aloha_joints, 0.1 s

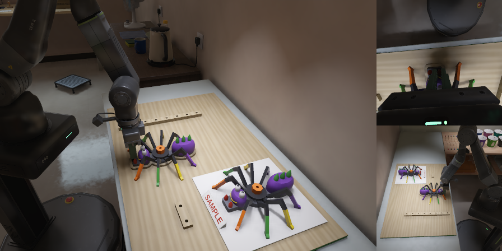R joints -14 45 113 1 23 -17, 425 25 849, 0 1 -100, -51 86 0, 10. Torso joints 503. Base. Camera 708 -548 1399, -14 81 -57, 98 19 2
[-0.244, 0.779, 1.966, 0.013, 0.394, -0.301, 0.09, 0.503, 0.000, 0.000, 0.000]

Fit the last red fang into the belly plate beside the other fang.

[-0.244, 0.791, 1.966, 0.014, 0.381, -0.301, 0.00, 0.503, 0.000, 0.000, 0.000]
